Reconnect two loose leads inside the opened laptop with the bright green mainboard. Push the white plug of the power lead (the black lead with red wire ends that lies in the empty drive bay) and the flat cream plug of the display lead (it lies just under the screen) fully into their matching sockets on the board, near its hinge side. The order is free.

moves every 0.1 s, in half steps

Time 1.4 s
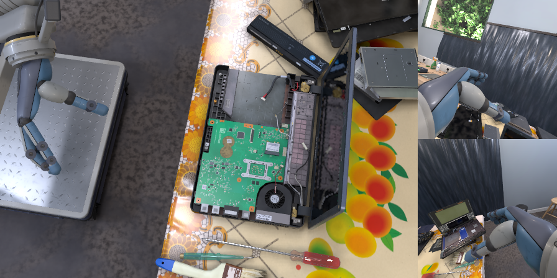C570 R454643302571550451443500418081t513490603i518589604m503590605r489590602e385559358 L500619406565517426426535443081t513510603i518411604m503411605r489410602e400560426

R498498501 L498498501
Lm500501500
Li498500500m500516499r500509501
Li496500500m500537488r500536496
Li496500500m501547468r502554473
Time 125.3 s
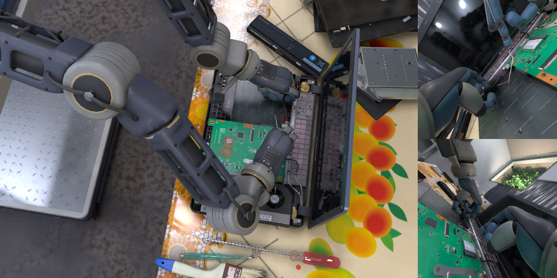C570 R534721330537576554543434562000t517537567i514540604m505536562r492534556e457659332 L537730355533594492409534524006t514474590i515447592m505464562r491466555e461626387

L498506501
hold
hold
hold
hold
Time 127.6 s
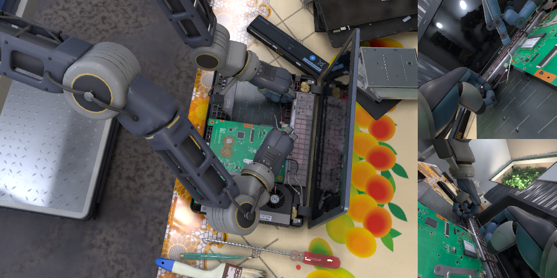C570 R534721330537576554543434562000t517537567i514540604m505536562r492534556e457659332 L537731355533594491409535524000t514468591i516455593m505464559r491466552e461627387

L495496503502512503500m500500497r500500498
L491496505502520508500r500500498
L490498506504528511500m500500497r500500498
L490500506505530513500r500499498
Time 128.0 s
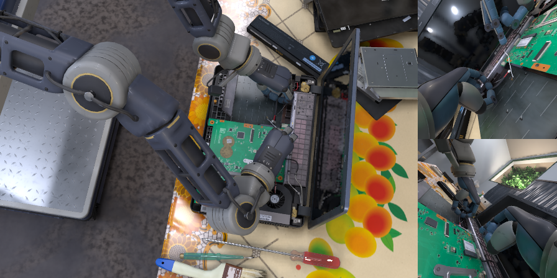C570 R534721330537576554543434562000t517537567i514540604m505536562r492534556e457659332 L536731356527596489412529537000t516468591i519455593m505464556r491466550e464625394

L490502506507530515500m500500498r500499498
L488502507508530516500m500499498r500499498
L487504510509530515500r500499498
L489504509507528512500
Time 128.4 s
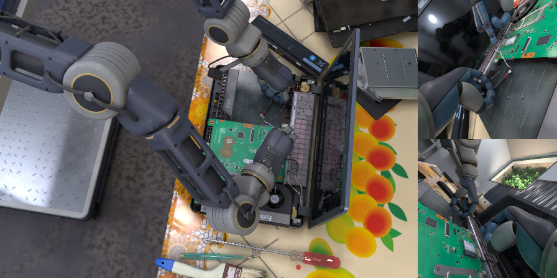C570 R534721330537576554543434562000t517537567i514540604m505536562r492534556e457659332 L534732358514599491419517557000t516468591i519455593m505463553r491465548e467625407

L490506506506526510500m500499499r500499499
L491504505504518507500
L492502502502508503500
hold
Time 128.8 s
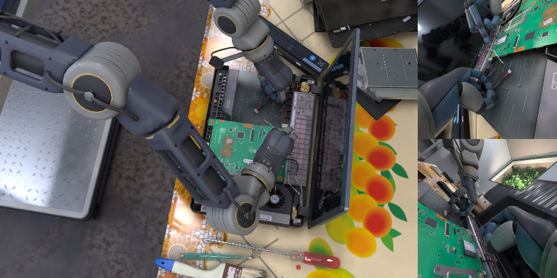C570 R534721330537576554543434562000t517537567i514540604m505536562r492534556e457659332 L533732359508599493427511567000t516468591i519455592m505462553r491464547e470628416

hold
hold
Lt499496497i498505496m500501502r500501502
Lt499502499i497498498m500502506r500502505
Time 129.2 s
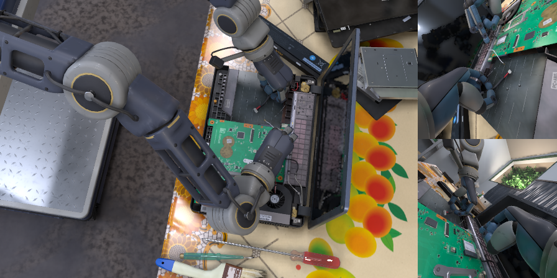C570 R534721330537576554543434562000t517537567i514540604m505536562r492534556e457659332 L533732359508599493427511567000t515468591i518455592m505462553r491464547e470628416

Lt499506500i497492499m500501506r500501505
Lt500507501i498491500m500501507r500502506
Li499492500m500500504r500501504
Lt500503500i499496500m500500503r500501503
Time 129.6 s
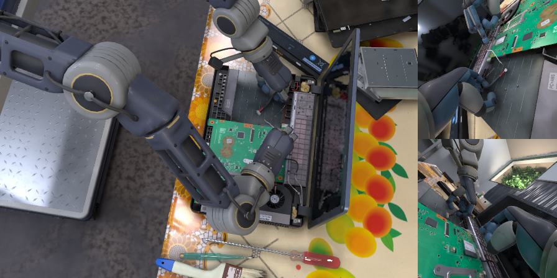C570 R534721330537576554543434562000t517537567i514540604m505536562r492534556e457659332 L532733359508599493427511567006t514474591i515446592m505464561r491466554e470628416

Lt500501500i500499500
Li500501500m500499502
L500494500
L499490498i500502500
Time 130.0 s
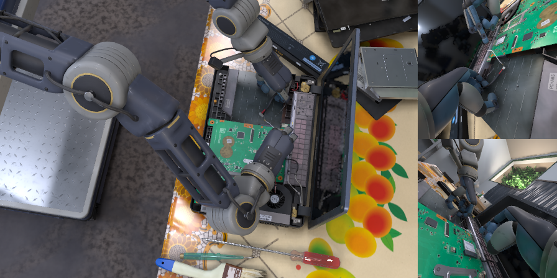C570 R534721330537576554543434562000t517537567i514540604m505536562r492534556e457659332 L532732359508599493427511567008t514475591i514445592m505463562r491467555e470628416

L497486495499496498500
L495482491498492497500
L491480482495484491500
L488480477492478491500
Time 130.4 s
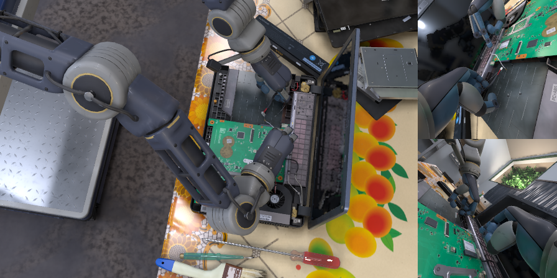C570 R534721330537576554543434562000t517537567i514540604m505536562r492534556e457659332 L532729357511599491423514562008t514475591i515446592m505463563r491467555e468623410

L489480478492478491500
L492484486495482491500m500500499
hold
hold
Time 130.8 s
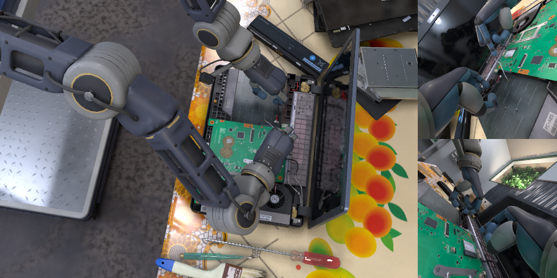C570 R534721330537576554543434562000t517537567i514540604m505536562r492534556e457659332 L530727353518598489417521552008t514475591i515447592m505463562r491467555e464619400

hold
R498498501
L499498498500498500500t500500499
L501500495501490502500t500499500
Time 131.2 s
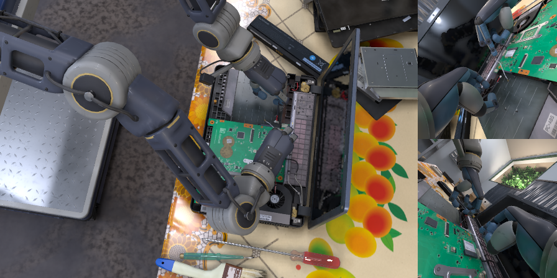C570 R534721330537576554543434562000t517537567i514540604m505536562r492534556e457659332 L531727353518598489416521550008t514475590i515447592m505463562r491467555e463619399

L504502491502480503500t500499500
L505506485501472506500
L509508483501466506500
L508508481503466505500
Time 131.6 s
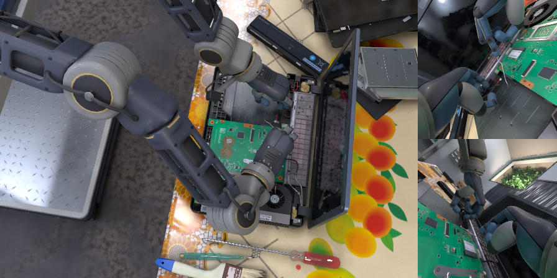C570 R534721330537576554543434562000t517537567i514540604m505536562r492534556e457659332 L532729350515599494406516532007t514474591i515447592m505463562r491467555e458621386

L506508483503472505500
L504510488502482503500
L502512496
L500510500
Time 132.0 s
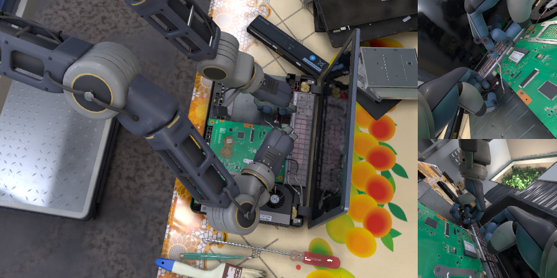C570 R534721330537576554543434562000t517537567i514540604m505536562r492534556e457659332 L533731348513599497403514521007t514474591i515447592m505463562r491467555e453626374

L498506501
hold
L498498501
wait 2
L498498501
Lt500496500i501505500
L498500501
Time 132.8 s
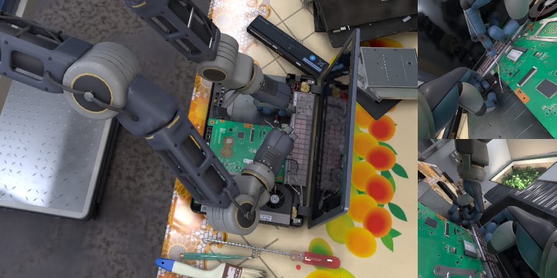C570 R534721330537576554543434562000t517537567i514540604m505536562r492534556e457659332 L533732348513599497403514521006t514474591i515447592m505463562r491467555e453627374

Li501505500
Lt500497500i500505500
Li500505500
Lt500497500i500505500
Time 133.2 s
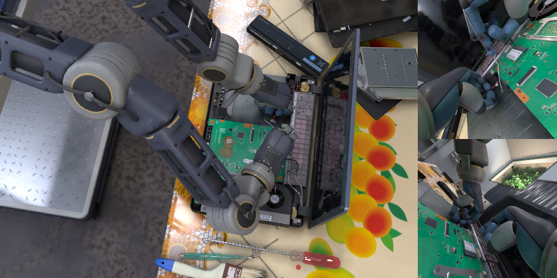C570 R534721330537576554543434562000t517537567i514540604m505536562r492534556e457659332 L533732348513599497403514521000t515469591i515454592m505463562r491467555e453627374

Lt500496500i501505499
Lt500496500i501505499
Lt500495499i501505498
L500494500499500498500t500495499i501503498
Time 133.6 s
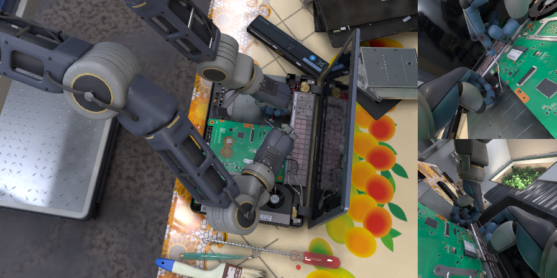C570 R534721330537576554543434562000t517537567i514540604m505536562r492534556e457659332 L533732348513599497403514521000t515468592i516456593m505463562r491467555e453627374

L500488500500500496500t500497497i500504497
L500484500498500492500t500493496i501507495m500500498r500499498
L502482499497500488500t501491494i502510493m500500497r500500497
L506482499496500477500t501490494
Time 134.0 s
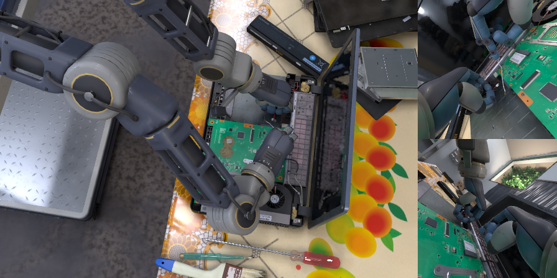C570 R534721330537576554543434562000t517537567i514540604m505536562r492534556e457659332 L534730348519598496404519521000t515467591i516456593m505463560r491466553e452625374

L509482492494502471500m500500497r500500498
L508484493492502472500r500500498
L507486496494502475500m500500497r500500498
L503492498r500500498
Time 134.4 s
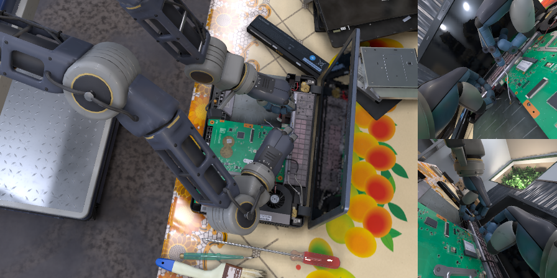C570 R534721330537576554543434562000t517537567i514540604m505536562r492534556e457659332 L537726346538592491410539521000t515467591i516456593m506463557r491466551e452627373

Lm500500497r500499498
L500496500499500498500r500499498
Lm500500498r500499498
Lm500499498r500499498
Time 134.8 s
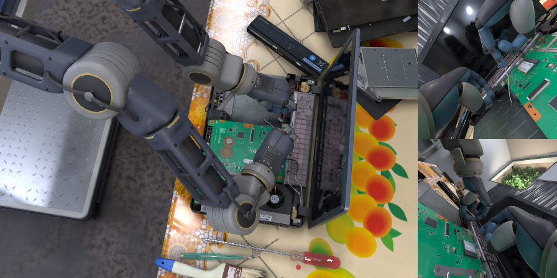C570 R534721330537576554543434562000t517537567i514540604m505536562r492534556e457659332 L537726346540591491411541521000t515467591i516456593m506463554r491465548e452627373

hold
Lr500499499
R499496503500498500500 L499498498500500496500
R500498504498496501500 L502500496498500492500
R502500508494494501500 L506502494496498486500
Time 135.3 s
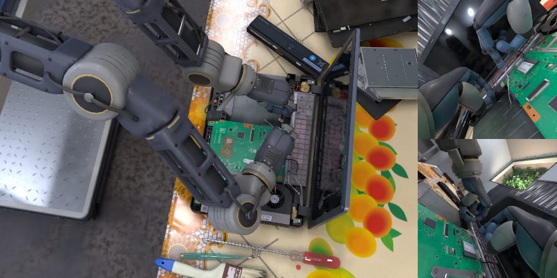C570 R534720331536576554542435563000t517537567i514540604m505536562r492534556e456660332 L538726346542590490412543521000t515467591i516456593m506462553r491464547e452628373

R503500510494492501500 L506502494496498481500
R502498508495492503500 L505502492496498481500
R502498503 L505502492497498483500
R502498503498498501500 L502502492496500486500
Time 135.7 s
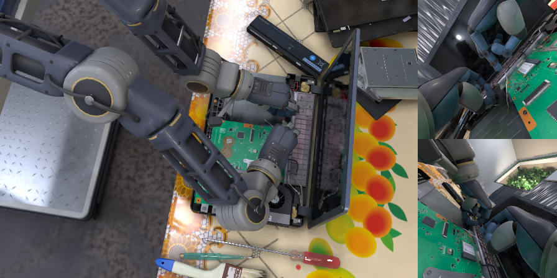C570 R535721332532578553540438567000t517537567i514540604m505536562r492534556e456662331 L540727345553584488418554518000t515467591i516456593m506462553r491464547e452634370

L499502494498502489500
L499502494498500492500
L499500494499500494500
hold
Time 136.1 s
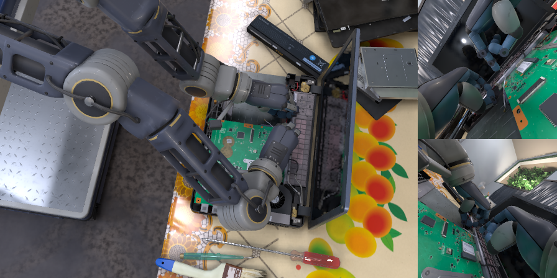C570 R535721332532579553540438568000t517537567i514540604m505536562r492534556e456662331 L540728344558580487422560517000t515467591i516456593m506462553r491464547e452637370

hold
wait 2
L496496493
hold
L493496492
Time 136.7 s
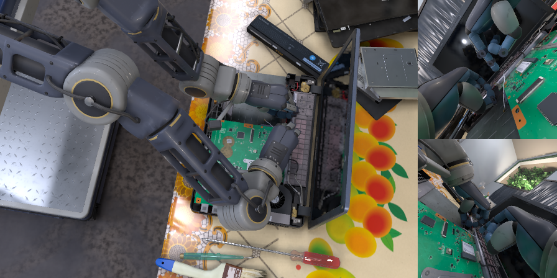C570 R535721332532579553540438567000t517537567i514540604m505536562r492534556e456662331 L540728344559580487422560517000t515467591i516456593m506462553r491464547e452637369

hold
hold
hold
L493498492
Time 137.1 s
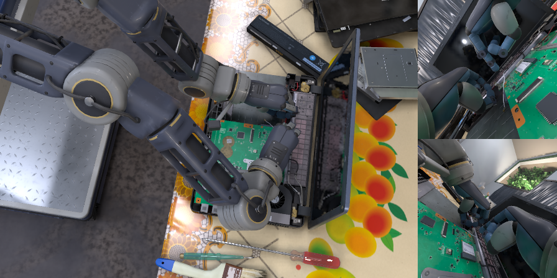C570 R535721332532579553540438567000t517537567i514540604m505536562r492534556e456662331 L540728344559580487422560517000t514467591i516456593m506462553r491464547e452637369

hold
L493498492
hold
L495498491
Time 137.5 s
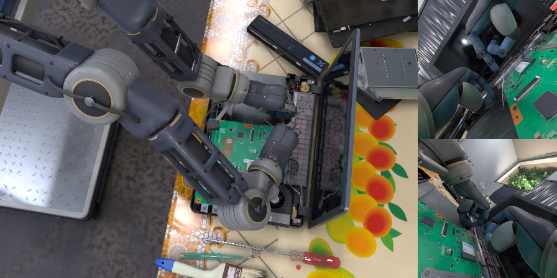C570 R535721332532579553540438567000t517537567i514540604m505536562r492534556e456662331 L539728344559580487422560517000t514467591i516456593m506462553r491464547e451637369

L495498491
L495500491
hold
L495500491
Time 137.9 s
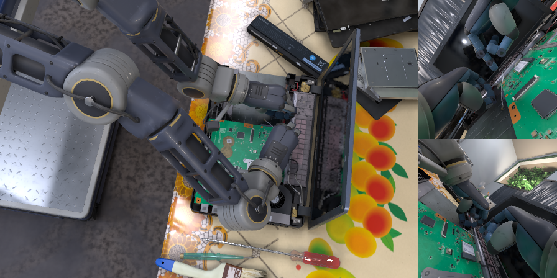C570 R535721332532579553540438567000t517537567i514540604m505536562r492534556e456662331 L539728344559580488422560517000t514467591i516456593m506462553r491464547e451637369

hold
hold
hold
L496498493
hold
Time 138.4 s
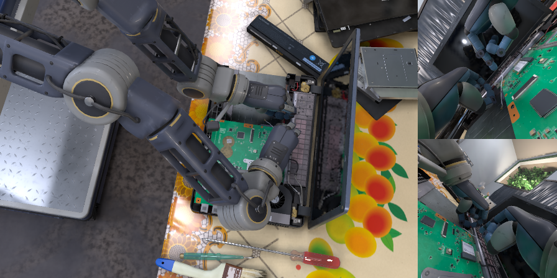C570 R535721332532579553540438567000t517537567i514540604m505536562r492534556e456662331 L539729344559580487422560517000t514467591i516456593m506462553r491464547e451637369

L498500492
hold
L498500492
L498498492
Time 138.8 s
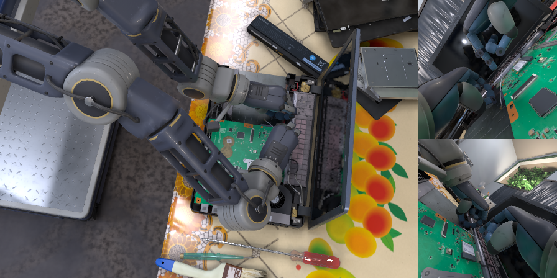C570 R535721332532579553540438567000t517537567i514540604m505536562r492534556e456662331 L539729344559580487422560517000t514467591i516456592m506462553r491464547e452638369

L499498491
L499498491
L499498491
hold
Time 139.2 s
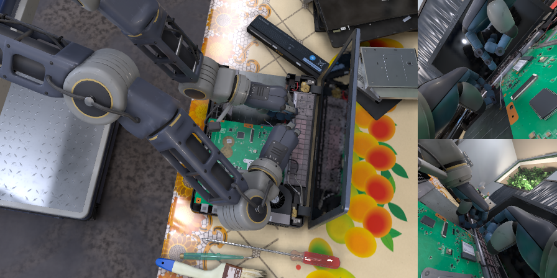C570 R535721332532579553540438567000t517537567i514540604m505536562r492534556e456662331 L540729344559580487422560517000t514467591i516456592m506462553r491464547e452638369

L498498492
hold
hold
hold
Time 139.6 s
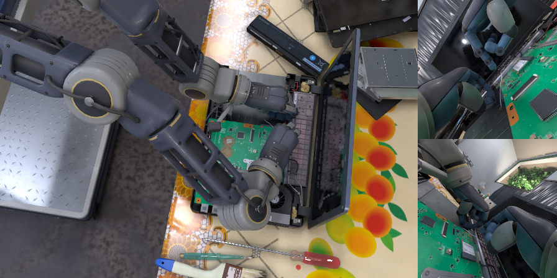C570 R535721332532579553540438567000t517537567i514540604m505536562r492534556e456662331 L540729344559580487422560517000t514467591i516456592m506462553r491464547e452638369

R500500507
R502502515
R504506523
R506510525
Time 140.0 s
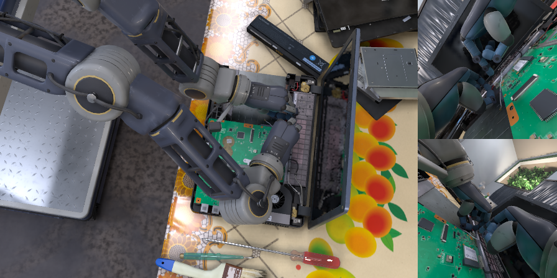C570 R536722336532579553540438567000t517537567i514540604m505536562r492534556e456662333 L540729344559580487422560517000t514467591i516456592m506462553r491464547e452639369

R505510520
R503510512
R500508507
R498504504
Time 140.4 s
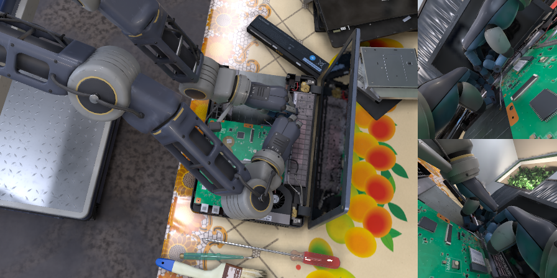C570 R537725338532579553540438567000t517537567i514540604m505536562r492534556e456665334 L540729344559580487422560517000t515467591i516456592m506462553r491464547e452639369

hold
hold
hold
R498498501
